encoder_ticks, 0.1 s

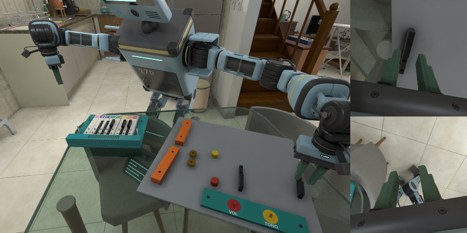R joints 138 74 -86 123 -78 101 78, 419 -352 136, -1 0 -100, -47 -88 0, 32. L joints 124 75 -83 56 -93 94 -22, 482 692 62, -1 0 -100, -6 -100 0, 26. Torso joints 267. Base. Camera 940 481 479, -77 -33 -55, -41 91 2
3614,2888,1067,3446,1155,3200,2940,32,3453,2898,1101,2684,988,3122,1794,26,267,0,0,2048

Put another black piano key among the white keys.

3614,2887,1067,3445,1155,3200,2940,32,3437,2895,1099,2678,994,3104,1790,25,267,0,0,2048
